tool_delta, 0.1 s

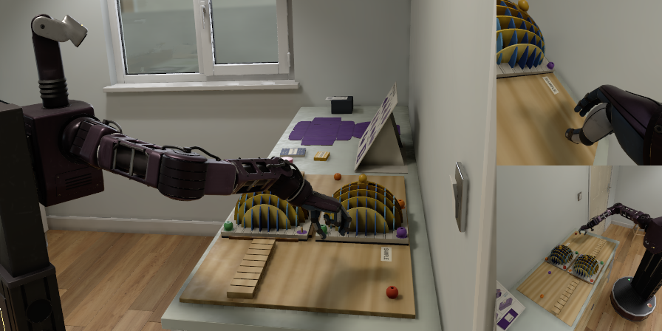R 163 560 1238, 19 98 -2, 98 -19 7, 31, tips 13 18 105, 17 61 106, 4 61 105, -8 32 49, -18 32 46. Base. Camera 683, -2 30 95, 100 6 0

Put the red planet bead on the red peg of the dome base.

R452543510498496526500t500499500i500500500m500500500r500500500l500500500 B500500500
